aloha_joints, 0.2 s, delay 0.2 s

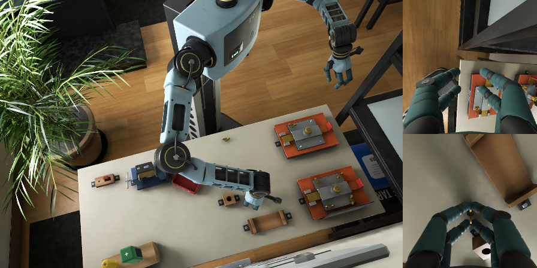R joints 56 62 -88 93 -108 64 -70, 429 -322 29, 0 0 -100, 27 -96 0, 0, tips 19 -6 131, 19 8 131, -19 9 131, -19 -5 131. L joints 30 58 -39 126 -128 92 19, 431 248 182, 28 0 -96, 82 -51 24, 33, tips 19 25 131, 19 -24 131, -19 -24 131, -19 24 131. Torso joints 831. Base. Camera 483 -593 1138, -32 30 -90, 78 63 -7
[0.520, 1.006, -0.676, 2.194, -2.232, 1.614, 0.331, 0.29, 0.019, 0.025, 0.131, 0.019, -0.024, 0.131, -0.019, -0.024, 0.131, -0.019, 0.024, 0.131, 0.986, 1.079, -1.531, 1.627, -1.888, 1.116, -1.230, 0.00, 0.019, -0.006, 0.131, 0.019, 0.008, 0.131, -0.019, 0.009, 0.131, -0.019, -0.005, 0.131, 0.831, 0.000, 0.000, 0.000]

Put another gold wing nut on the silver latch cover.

[0.520, 1.006, -0.676, 2.194, -2.232, 1.614, 0.331, 0.30, 0.019, 0.025, 0.131, 0.019, -0.025, 0.131, -0.019, -0.024, 0.131, -0.019, 0.025, 0.131, 1.025, 1.125, -1.505, 1.697, -1.864, 1.179, -1.224, 0.00, 0.019, 0.005, 0.126, 0.019, -0.010, 0.123, -0.019, -0.007, 0.123, -0.019, 0.009, 0.123, 0.831, 0.000, 0.000, 0.000]
